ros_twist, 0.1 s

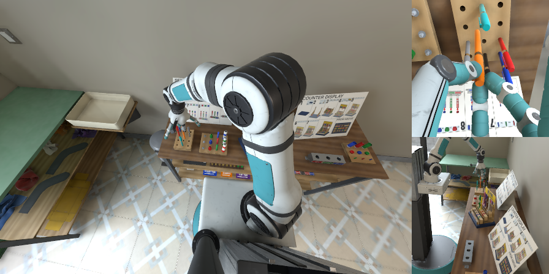R 444 375 205, 7 4 -100, 85 52 8, 7, tips 0 -11 145, 100 -33 140, 6 9 146, -8 10 146, -91 -29 144. Base. Camera 9 196 843, 51 5 -86, 10 -99 0

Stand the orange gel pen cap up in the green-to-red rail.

twist: {linear: {x: -0.035, y: -0.158, z: 0.072}, angular: {x: 0.00, y: 0.00, z: -0.15}}
gripper: {position: 0.000}
thumb: {thumb_x: 0.000, thumb_y: 0.000, thumb_z: 0.000}
index: {index_x: 0.000, index_y: 0.000, index_z: 0.000}
middle: {middle_x: 0.000, middle_y: 0.000, middle_z: 0.000}
ring: {ring_x: 0.000, ring_y: 0.000, ring_z: 0.000}
little: {little_x: 0.000, little_y: 0.000, little_z: 0.000}
cmd_vel: {linear: {x: 0.000, y: 0.000}, angular: {z: 0.00}}
